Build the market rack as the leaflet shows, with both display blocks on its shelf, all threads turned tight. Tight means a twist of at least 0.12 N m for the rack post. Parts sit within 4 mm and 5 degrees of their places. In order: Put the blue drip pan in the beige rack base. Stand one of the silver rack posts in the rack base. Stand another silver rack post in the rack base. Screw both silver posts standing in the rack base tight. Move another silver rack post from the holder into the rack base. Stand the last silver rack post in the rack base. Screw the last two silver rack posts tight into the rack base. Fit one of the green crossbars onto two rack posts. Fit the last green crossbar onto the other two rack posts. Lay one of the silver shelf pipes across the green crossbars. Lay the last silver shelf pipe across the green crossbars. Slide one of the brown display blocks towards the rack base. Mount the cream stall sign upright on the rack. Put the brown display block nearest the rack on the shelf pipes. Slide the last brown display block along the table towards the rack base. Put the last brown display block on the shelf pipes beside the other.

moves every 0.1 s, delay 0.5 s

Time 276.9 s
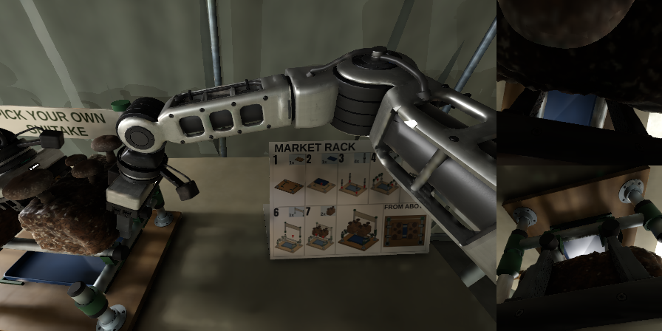C537 R445585317462592503491499400070e537522316 L415585320537593497492500400070e379540251

hold
R490497501
R492498501 L512498499
R495498501500501502500 L508499499499501497500
R499498501500501500500 L503498500499500499500
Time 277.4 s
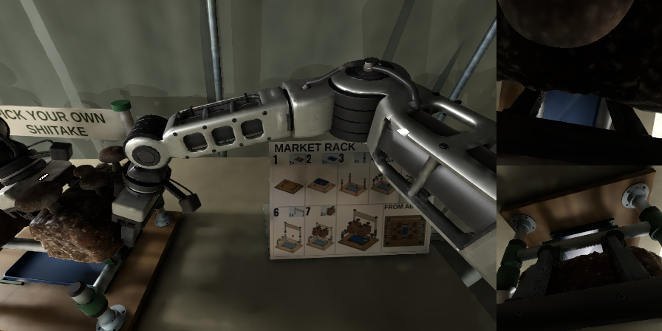C537 R445591317461592503490499400070e537525316 L415590320536593497491500400070e379542251

R503496501500500499500 L497498500500499500500
R507495501500500498500 L493495501500499500500e499495499
R510495500500500498500 L491493501e499493499
R507496500 L494496500
hold
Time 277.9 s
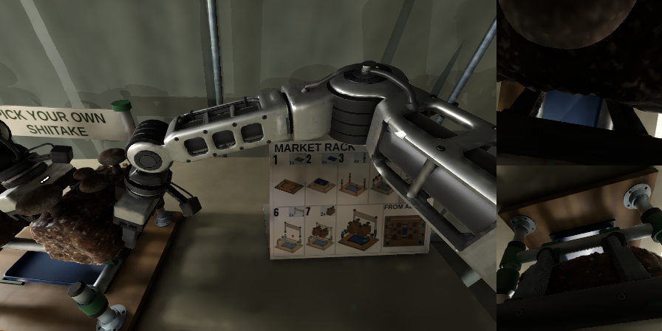C537 R444591317461592503490499400070e536525316 L416591320537593496491500400070e379542251

hold
hold
L500500500500500501500
L500498500
R499499500 L500488500
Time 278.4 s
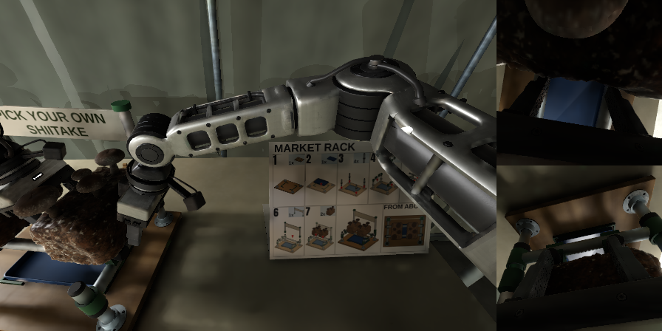C537 R447589317463593503491500400069e538524317 L413590320537593497492500400070e379540251

R499497500 L500476500
R498495499500500501500 L500466501
R498495500 L500460500
R498495500500499502500 L501458500
R498495500 L501458499
R498495500500500502500 L500459497
